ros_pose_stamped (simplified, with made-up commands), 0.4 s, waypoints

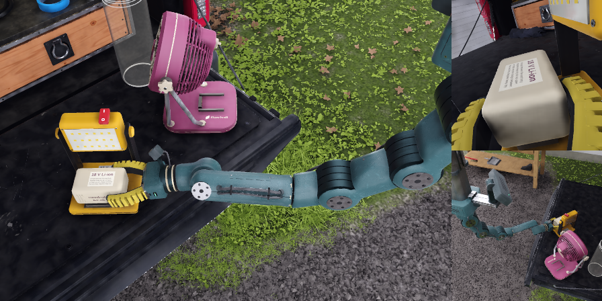R 524 462 74, 65 75 -13, 76 -65 1, 72. Base. Camera -96 629 929, 47 -40 -78, -67 -75 -1
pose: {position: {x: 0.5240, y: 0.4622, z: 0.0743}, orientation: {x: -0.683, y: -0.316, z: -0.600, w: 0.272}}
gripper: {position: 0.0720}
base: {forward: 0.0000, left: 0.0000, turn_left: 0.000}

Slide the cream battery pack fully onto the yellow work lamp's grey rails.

pose: {position: {x: 0.5235, y: 0.4611, z: 0.0742}, orientation: {x: -0.684, y: -0.318, z: -0.598, w: 0.270}}
gripper: {position: 0.0847}
base: {forward: 0.0005, left: 0.0000, turn_left: 0.000}
